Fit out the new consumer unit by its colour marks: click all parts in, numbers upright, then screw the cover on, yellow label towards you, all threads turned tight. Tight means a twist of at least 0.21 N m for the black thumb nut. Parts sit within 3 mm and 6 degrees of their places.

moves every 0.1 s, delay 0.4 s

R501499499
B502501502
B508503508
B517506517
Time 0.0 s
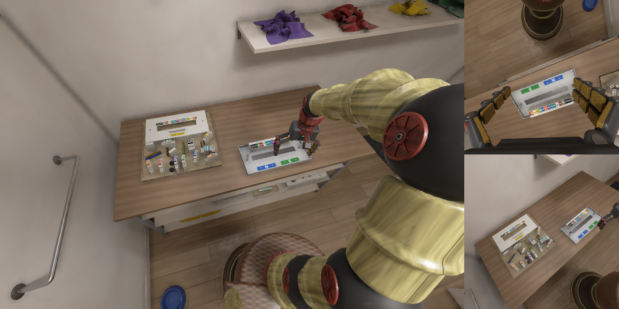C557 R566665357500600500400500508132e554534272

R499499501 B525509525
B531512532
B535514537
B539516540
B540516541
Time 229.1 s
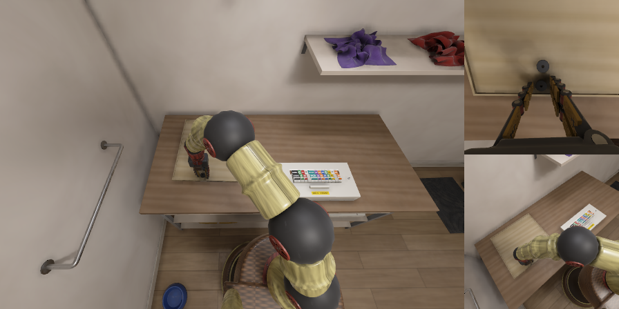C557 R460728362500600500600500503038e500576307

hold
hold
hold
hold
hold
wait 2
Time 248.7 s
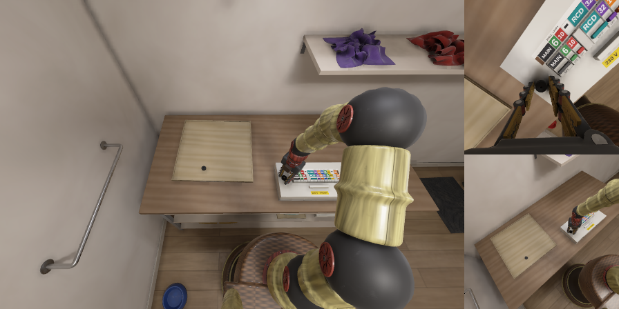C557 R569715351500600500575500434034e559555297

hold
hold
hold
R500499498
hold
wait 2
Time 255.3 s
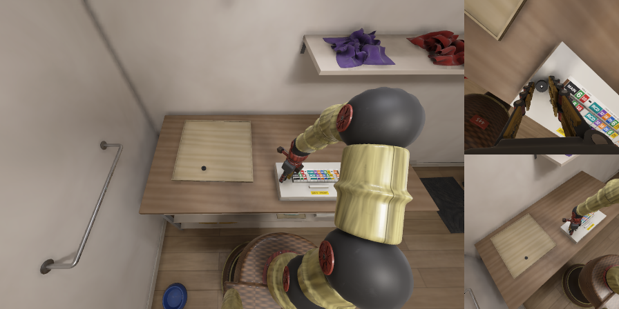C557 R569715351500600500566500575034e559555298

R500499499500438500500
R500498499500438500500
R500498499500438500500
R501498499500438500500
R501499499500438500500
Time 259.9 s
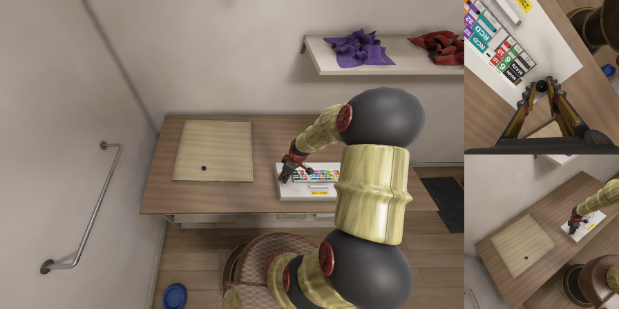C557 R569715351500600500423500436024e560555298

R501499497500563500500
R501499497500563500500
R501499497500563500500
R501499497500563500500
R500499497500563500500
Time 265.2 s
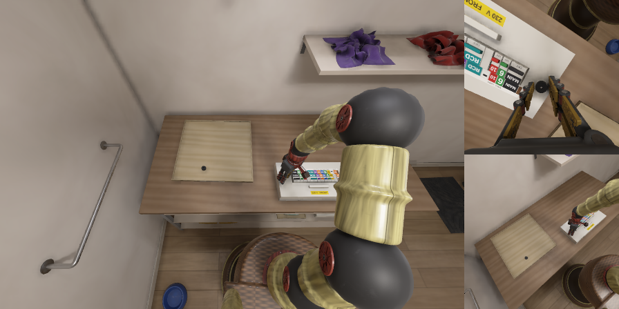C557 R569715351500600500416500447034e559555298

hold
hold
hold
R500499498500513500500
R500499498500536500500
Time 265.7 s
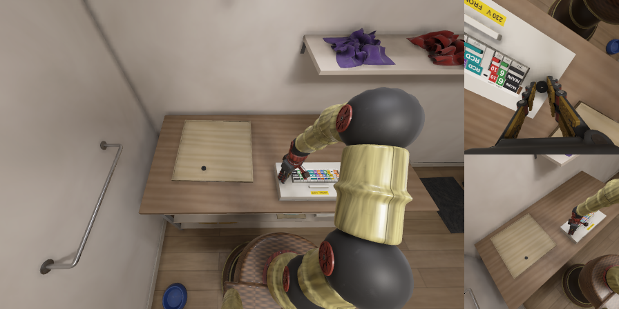C557 R569715351500600500416500446025e559555298

R500499499500553500500
R500499499500560500500
R500499499500560500500
R500499499500560500500
R501499499500560500500
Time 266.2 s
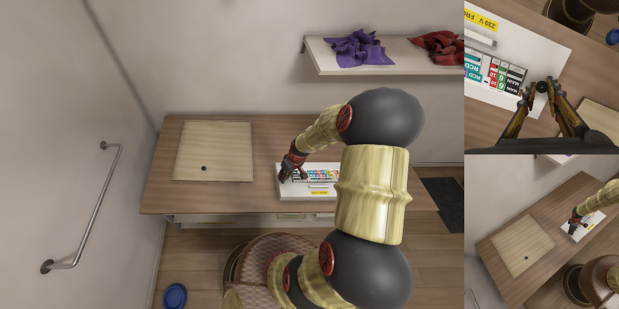C557 R569715351500600500403500476025e559555298

R501499499500561500500
R501499499500561500500
R502499498500561500500
R502499498500560500500
R502500498500560500500
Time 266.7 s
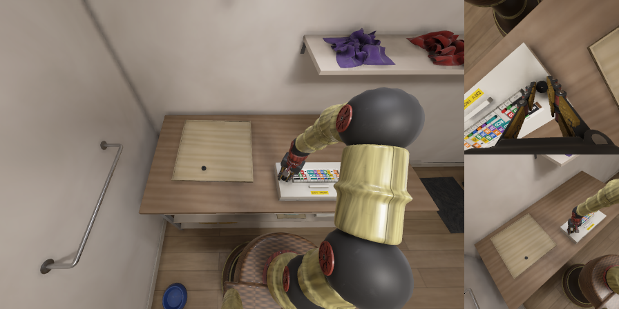C557 R569715351500600500424500565025e559555298

R501500498500561500500
R501500498500562500500
R502500497500549500500
R502500496499526500500
R502500496499509500500
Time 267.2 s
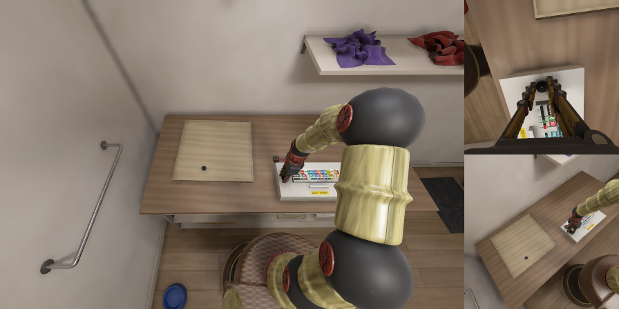C557 R569715351500600500520500598025e560555298

hold
hold
R502500496500502500514
hold
hold
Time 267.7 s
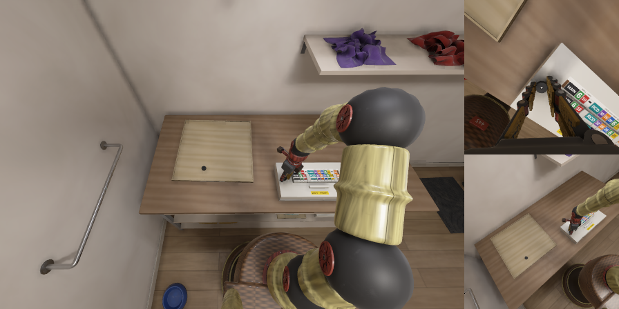C557 R569715351500600500575500566024e560555298

R502500496499501500500
R502500496
hold
hold
hold
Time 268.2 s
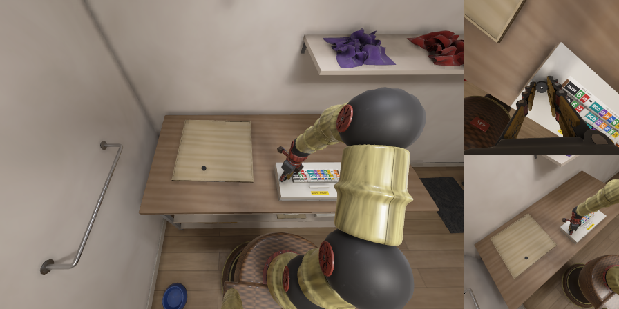C557 R569715351500600500576500565033e560555298

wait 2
R500491499500499500500
R497482499500496500500
R488478502500489500500
R478482503500479500500
R464489507500467500500
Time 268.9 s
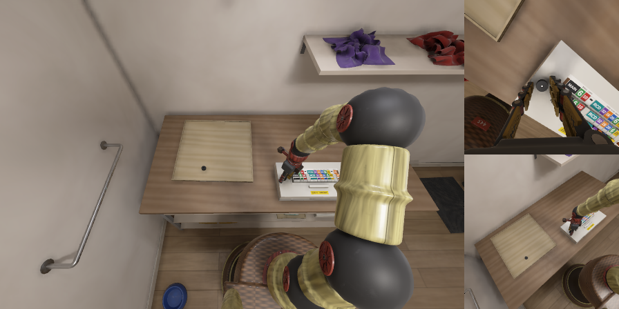C557 R569715351500600500576500565038e559555298

R454495509500458500500
R447499511500452500500
R445499511500450501500
R444499510500449501500
R445498510500449501500
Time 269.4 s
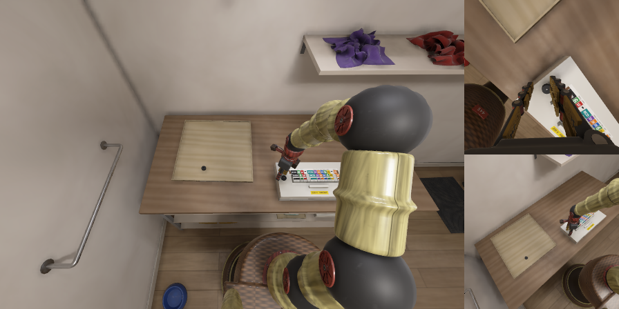C557 R560708353500600500555500584038e554551294

R445498510500449501500
R445498511500449502500
R445499511500449502500
R445499511500449501500
R444501511500449501500
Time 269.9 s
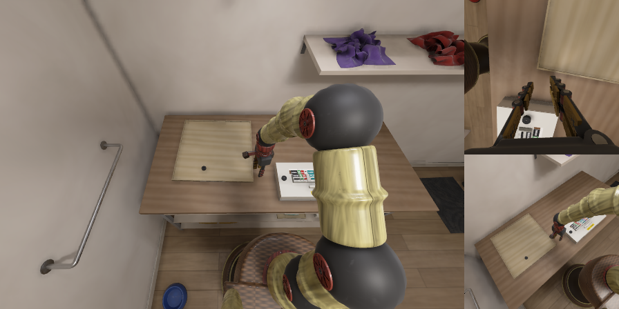C557 R530708359501600500462500593038e538553297

R444503512500448501500
R445509511500448501500
R445513511500449501500
R445517511500449501500
R446519511500450502500
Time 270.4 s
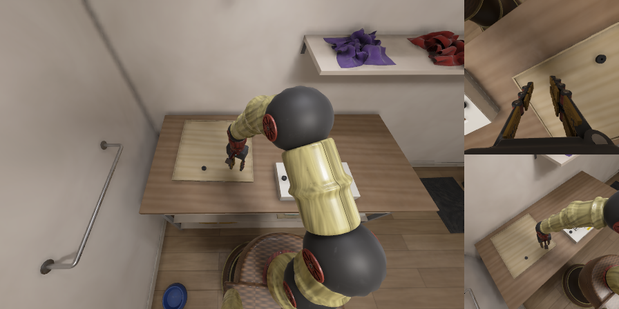C557 R501708365501600500404501527038e524558302

R450518510500454502500
R456514509500459501500
R468509506501470501500
R481505503501482501500
R492501501501492502500
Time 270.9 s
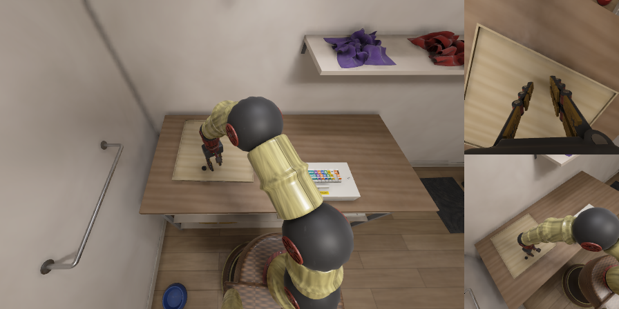C557 R473717371501600499419500441038e508571309

hold
R502499499500500501500
R501498499500500500500
R501498499
hold
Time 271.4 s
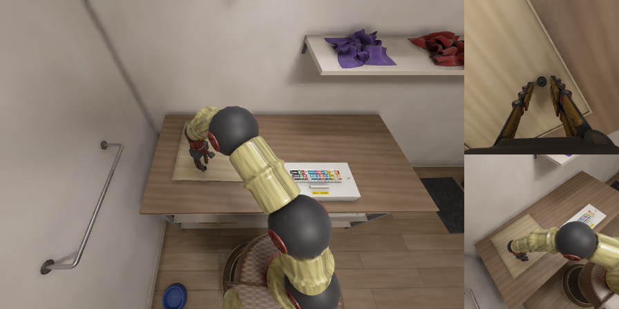C557 R461721373501600500448500415038e503576310

hold
hold
R502498499
R502497499
hold
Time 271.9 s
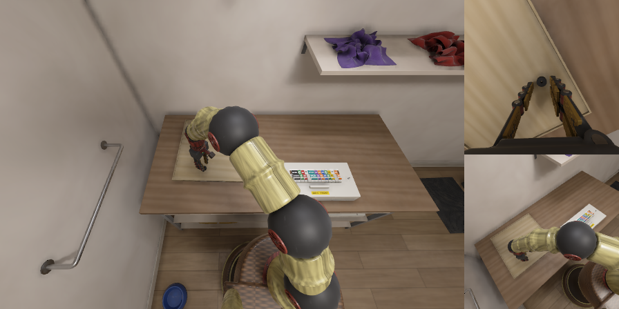C557 R461721373500600500448500415038e502576311

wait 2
R501503499
R501508499
R500513499500499500500
R499515500
R500514499
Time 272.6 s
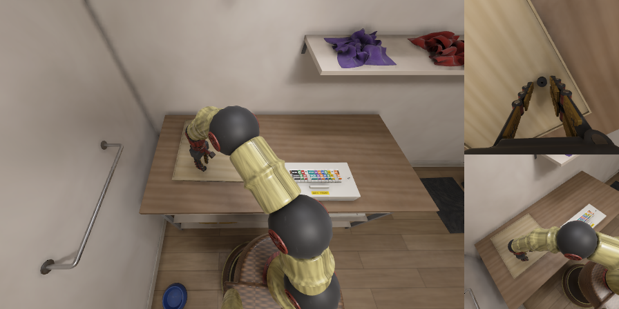C557 R461721373500600500448500415038e503576311

R501510499501499501500
R501504498
R501500499
R501499499500500500500
hold
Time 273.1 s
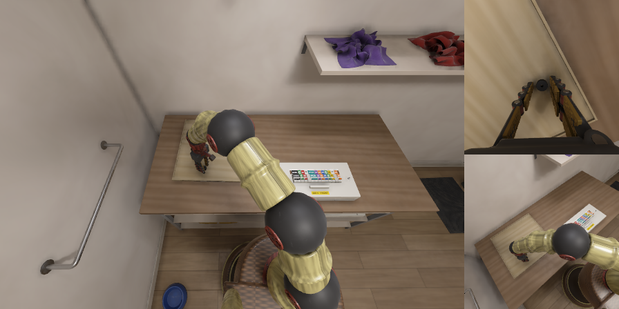C557 R461728373500600500449500414038e501580313

R501499499500500500476
hold
hold
hold
hold
hold
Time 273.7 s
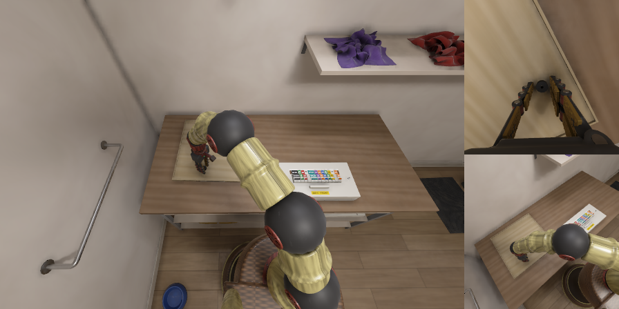C557 R461729373500600500449500414038e501581313

hold
hold
hold
hold
hold
hold
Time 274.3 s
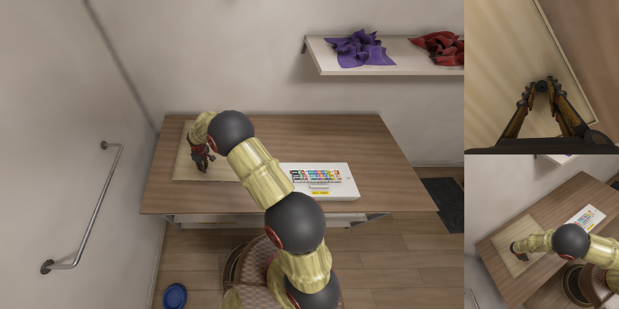C557 R461729373500600500449500414025e501581313

R508489498500499500500
R517478497500497500500
R532461496500495500500
R547452493500493500500
R559450492500491500500
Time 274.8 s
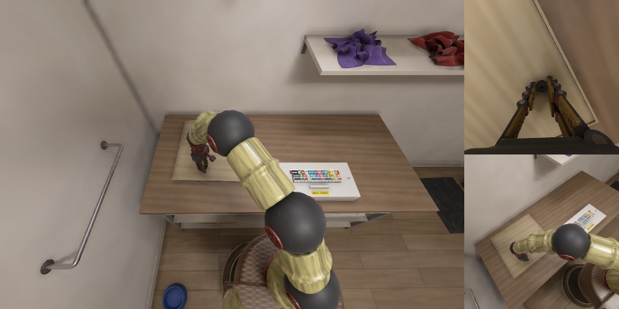C557 R461729373500600500449500414024e501580313

R566458491499489499500
R568473492499489499500
R568488492499489499500
R568497492499489499500
R569499492500489499500
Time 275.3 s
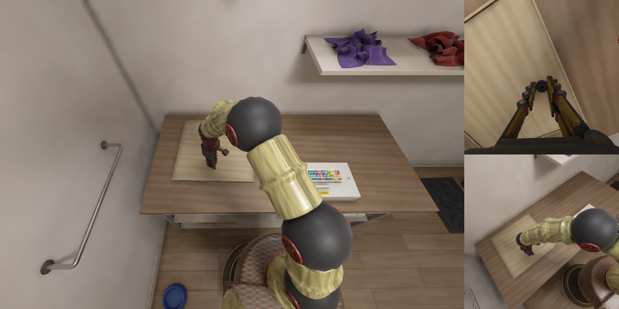C557 R482709371499600501460500408024e519561304

R569498491500489499500
R569499491500488499500
R569499491500488498500
R569499492500489498500
R569499492500489499500
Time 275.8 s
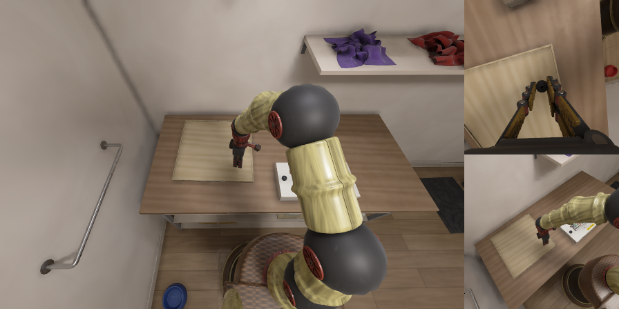C557 R513705368499600500477500403024e533555300

R569498492500489499500
R569499491500489499500
R569499491500489499500
R569499492500488499500
R569499492500488498500
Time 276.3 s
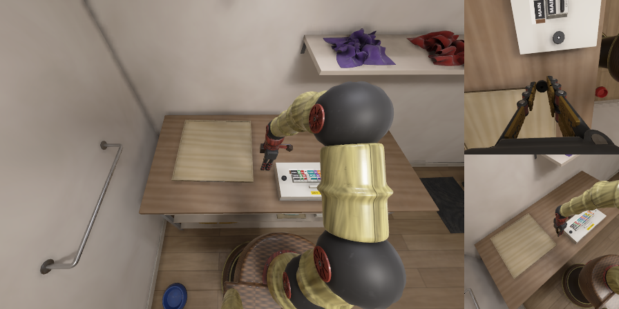C557 R551705364499600500499500400024e552552298

R569499492500489498500
R569499491500489499500
R569498492500489499500
R569499492500489499500
R569499493500489498500
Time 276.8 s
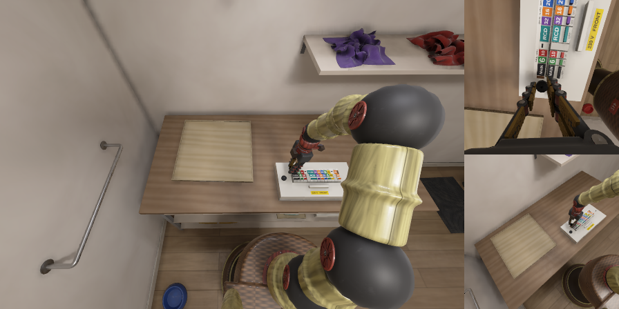C557 R585705359499600500519500402024e568553296

R569499492500489499500
R568499492500488499500
R568500492501489499500
R562504493501490498500
R554509493500491498500
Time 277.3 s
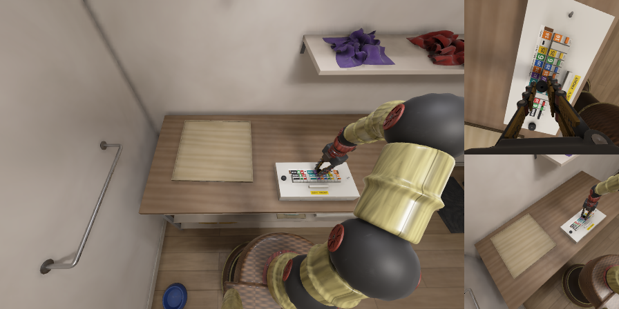C557 R616705356499600500536500407024e581556296

R539511495500493498500
R525509497500496499500
R511504498500498499500
hold
hold
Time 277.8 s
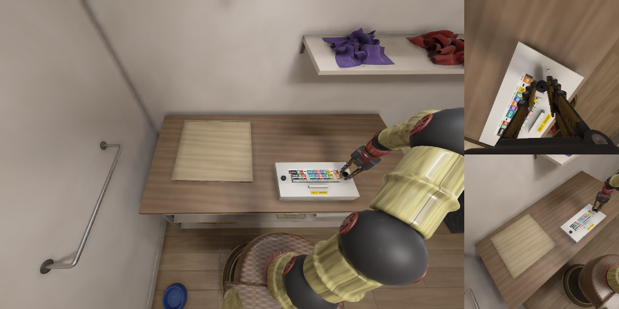C557 R650708352499600500553501415024e600566296

hold
hold
hold
R498499500
R497499500
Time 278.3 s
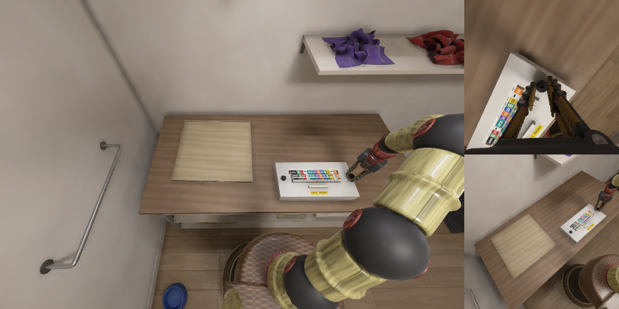C557 R655710352500600500556500417024e602567297

hold
hold
hold
R498501500
R498503500
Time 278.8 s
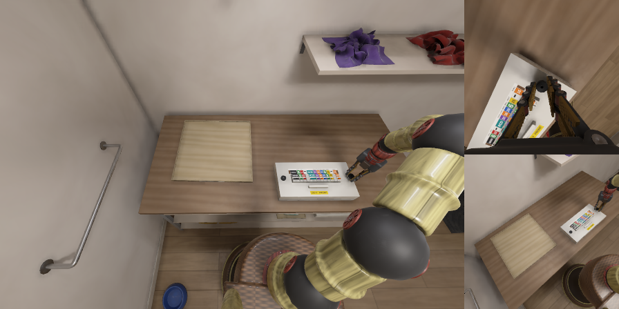C557 R654711352500600500556500417024e601567297

R498503500
hold
hold
hold
hold
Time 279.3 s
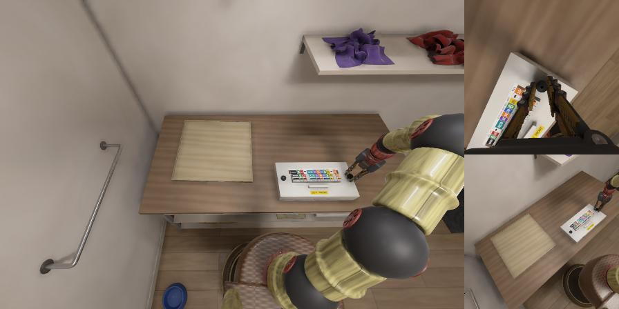C557 R654712352500600500556500417024e602568297

hold
R498497498
hold
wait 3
R499500500
R499501500
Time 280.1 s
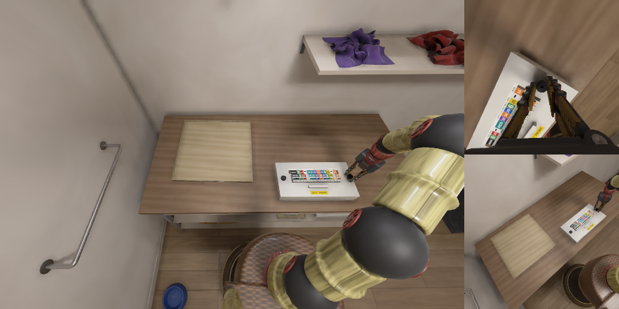C557 R654712352500600500556500417024e601568297

R499503500
R499504500
R499506499
R499505499
hold
hold
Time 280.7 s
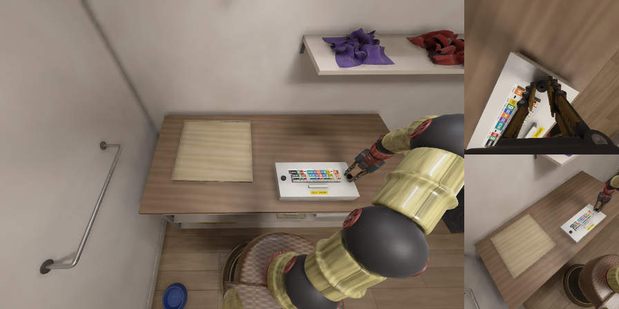C557 R654713352500600500556500417024e602569298

R499502499500523500500
R499502499500546500500
R500502499500558500500
R500502499500559500500
R500502498500559500500
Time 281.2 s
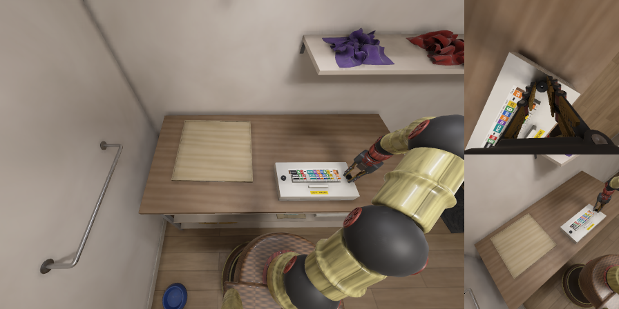C557 R654715353500600500556500417024e603570299

R500502498500559500500
R499502498500559500500
R499502498499559500500
R499502498499559500500
R499502497500559500500
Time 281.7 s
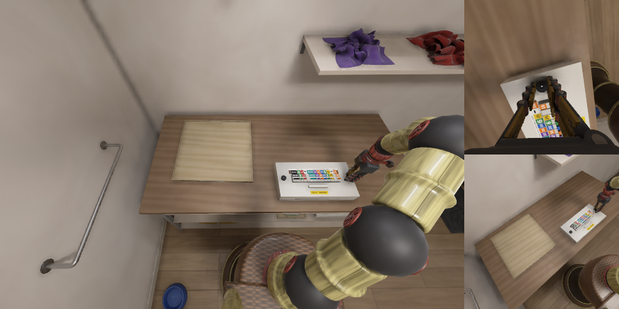C557 R654715353500600500467500406024e603570299

R499502497500559500500
R499502497500559500500
R498502497500559500500
R498502497500559501500
R498502497500559501500
